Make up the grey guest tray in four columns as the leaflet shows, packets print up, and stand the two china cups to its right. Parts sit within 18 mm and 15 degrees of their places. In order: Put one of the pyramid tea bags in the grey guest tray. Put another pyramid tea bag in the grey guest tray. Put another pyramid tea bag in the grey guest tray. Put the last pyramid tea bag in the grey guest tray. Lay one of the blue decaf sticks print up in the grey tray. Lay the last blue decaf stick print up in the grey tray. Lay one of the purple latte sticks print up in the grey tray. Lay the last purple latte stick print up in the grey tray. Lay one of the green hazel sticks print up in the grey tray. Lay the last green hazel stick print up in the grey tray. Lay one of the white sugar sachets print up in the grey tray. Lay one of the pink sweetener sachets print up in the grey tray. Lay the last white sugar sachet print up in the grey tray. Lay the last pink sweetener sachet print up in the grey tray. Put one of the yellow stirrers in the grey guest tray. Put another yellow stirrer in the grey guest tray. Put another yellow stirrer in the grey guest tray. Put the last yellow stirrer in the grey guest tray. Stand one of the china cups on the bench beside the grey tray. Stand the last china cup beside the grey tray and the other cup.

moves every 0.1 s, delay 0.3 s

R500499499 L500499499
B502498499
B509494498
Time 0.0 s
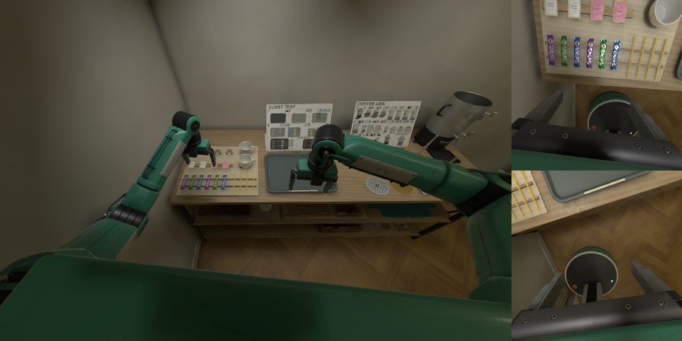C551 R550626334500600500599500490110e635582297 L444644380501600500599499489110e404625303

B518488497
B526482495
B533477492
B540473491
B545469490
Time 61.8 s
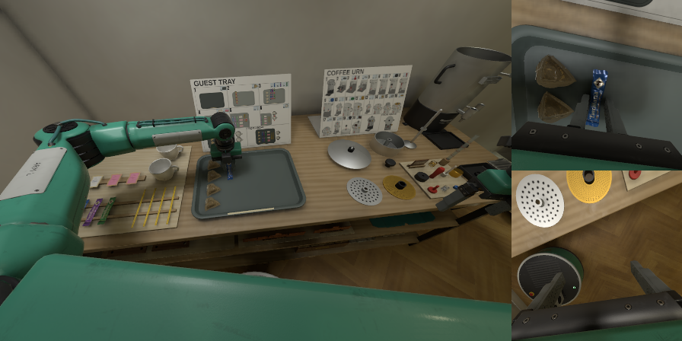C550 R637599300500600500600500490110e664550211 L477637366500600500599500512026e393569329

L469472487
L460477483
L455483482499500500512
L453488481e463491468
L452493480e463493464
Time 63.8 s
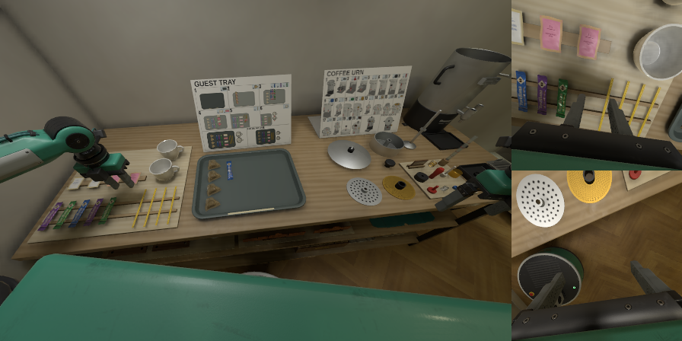C550 R637599301500600500600500490110e665550212 L391619333500600500599500511038e342555253

L455505481
L458507482
L466509485
L476510489
L486508494
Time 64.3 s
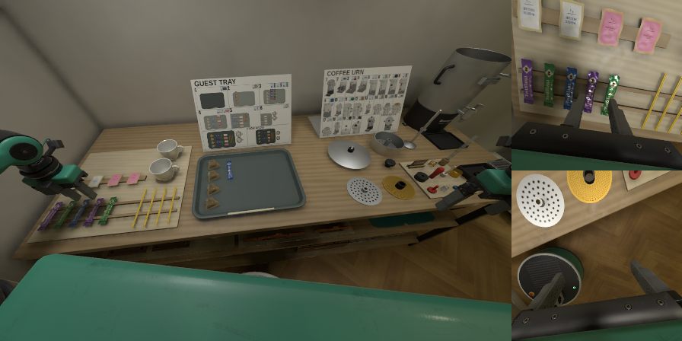C550 R637599301500600500600500490110e665551212 L365620323500600500599500510038e342554232

L494503497
hold
hold
hold
hold
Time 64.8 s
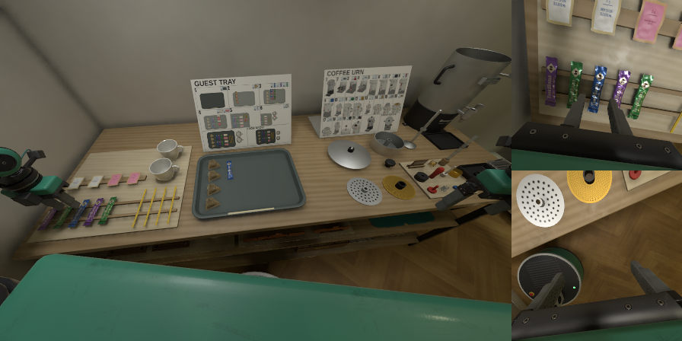C550 R637599301500600500600500490110e665551212 L353625318500600500599500510038e343552227

hold
L501500500
L502500500
hold
L500499499
hold
L500501499
L499509499
L499518499
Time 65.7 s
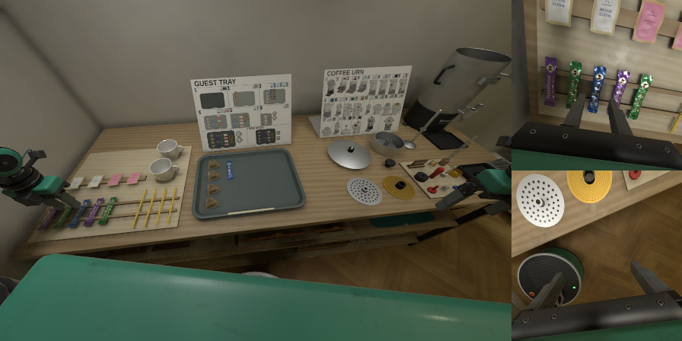C550 R637599301500600500600500490110e665551212 L353625318500600500599500510038e343552227

L499521499
L499520499
L500514499
L501508499500500500480
L500503499
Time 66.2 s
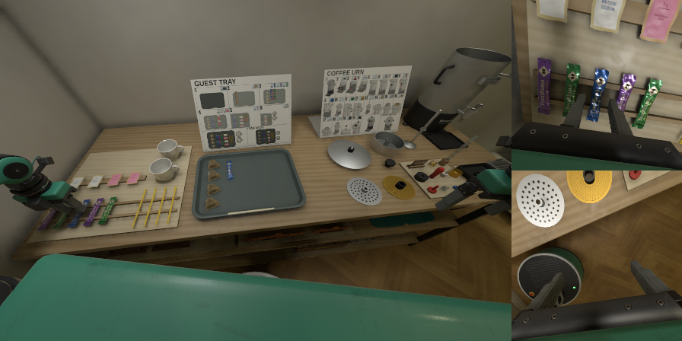C550 R637599301500600500600500490110e665551212 L353633318500600500599500510038e343552228

hold
hold
hold
hold
hold
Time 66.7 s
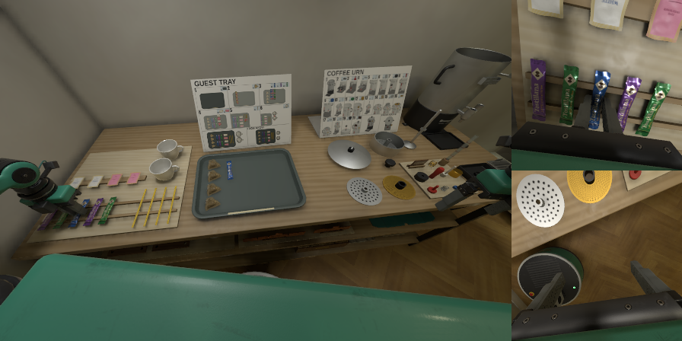C550 R637599301500600500600500490110e665551212 L353636318500600500599500510018e343552230

hold
L501496499
L501489499e500504495
L503483500
L513481502
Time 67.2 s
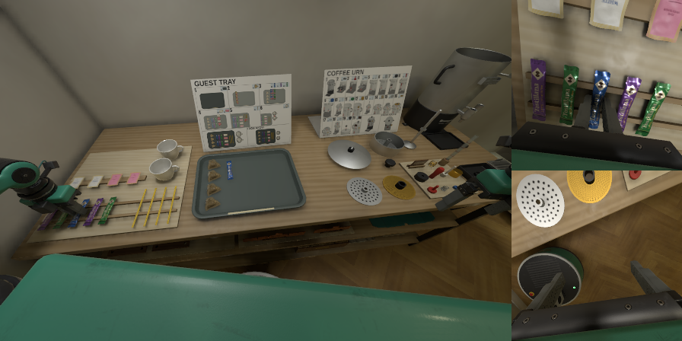C550 R637599301500600500600500490110e665551212 L353636318500600500599500510018e343552230

L524482503
L531485504
L533489505
L529493504
L524495503
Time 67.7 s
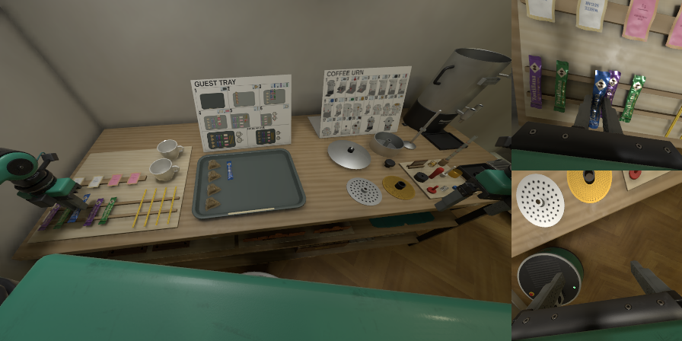C550 R637599301500600500600500490110e665551212 L360628319500600500599500510018e343553229

L514497501
L504499500
hold
hold
hold
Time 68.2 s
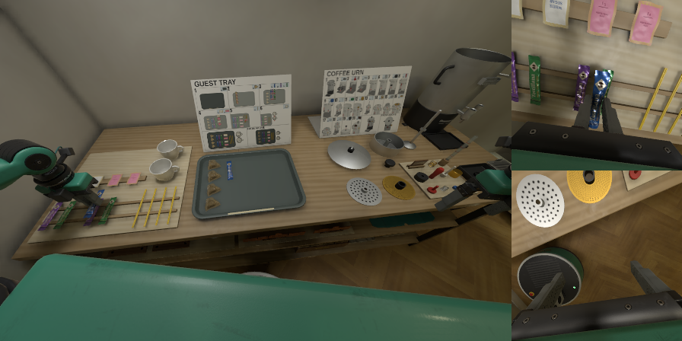C550 R637599301500600500600500490110e665551212 L372625321500600500599500510018e342553234

hold
L512498501
L525497503
L537498506
L544498507
L549498507
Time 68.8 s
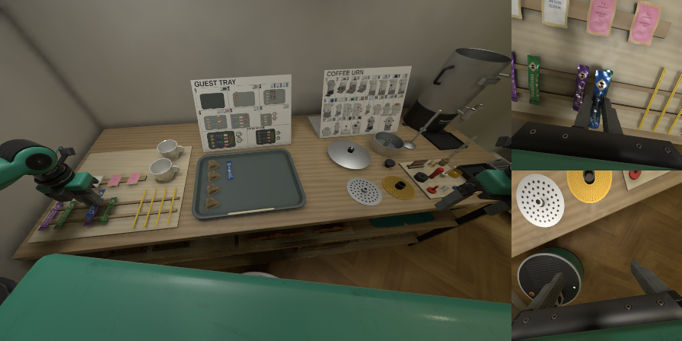C550 R637599301500600500600500490110e665551212 L374625321500600500599500510018e342553235

L552499507
L553499508500499500500
L552499508
L553499508
L553499508e514506554
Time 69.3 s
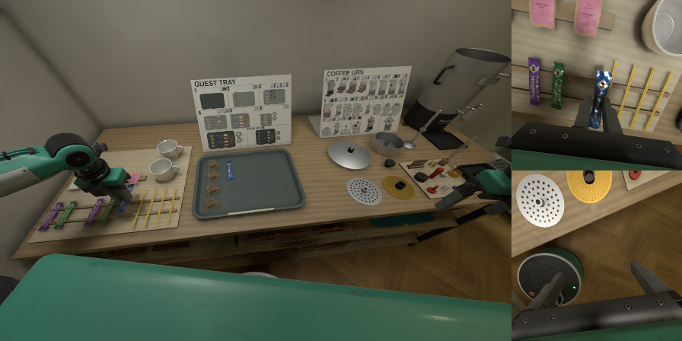C550 R637599301500600500600500490110e665551212 L399624325500600500599500510018e342555252

L552500508
L551499508
L552499507
L552500507
L552501508
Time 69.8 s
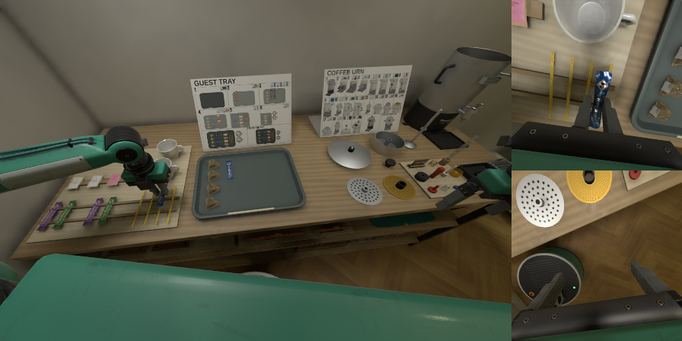C550 R637599301500600500600500490110e665550212 L428623330499600500599501511018e349558281

L552502508500499499500e538504548
L551505507e540504544
L551508507e543508541
L547512507e543510535
L541517506
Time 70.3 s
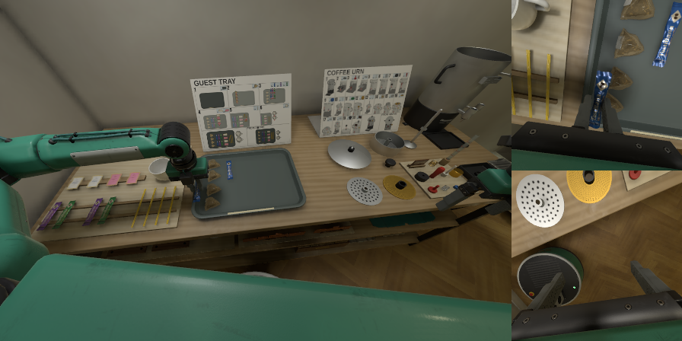C550 R637599301500600500600500490110e664550212 L457624334499600499599501512018e367562309

L527521504
L513522502
L504516500
L500510499
L499505499501500500500
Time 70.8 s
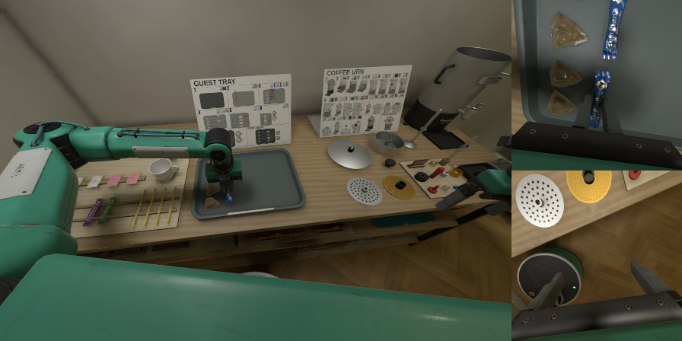C550 R637599300500600500600500490110e664550211 L480632337500600499599501512018e388568326

hold
hold
hold
hold
hold
